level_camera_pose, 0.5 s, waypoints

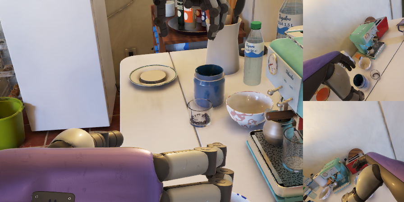R -12 324 419, 38 43 82, 91 0 -42, 132, tips 26 3 218, 41 161 219, 11 161 219, -17 71 116, -37 69 104. L 79 361 1032, 0 100 0, -97 0 26, 116, tips 26 -10 218, 41 -153 219, 11 -153 219, -17 -70 115, -37 -69 104. Camera 1439, -4 50 87, 100 7 0
R497581355538543582591500458132t500500500i500500500m500500500r500500500l500500500 L520590508500600500403500526116t500500500i500500500m500500500r500500500l500500500

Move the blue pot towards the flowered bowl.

done
